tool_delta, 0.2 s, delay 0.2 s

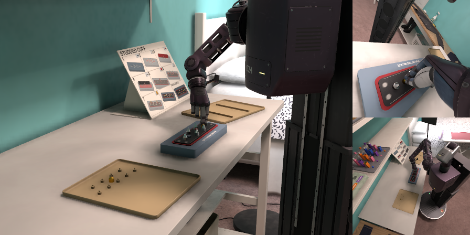R 92 417 1413, -1 100 0, 14 0 -99, 0, tips 12 34 104, 19 39 104, 6 44 105, -9 35 51, -18 34 46. Base. Camera 475, 0 27 96, 100 0 0

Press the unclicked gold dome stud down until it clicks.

R487514483500500502500t501507498i500500499m500497499r500500500l500500500
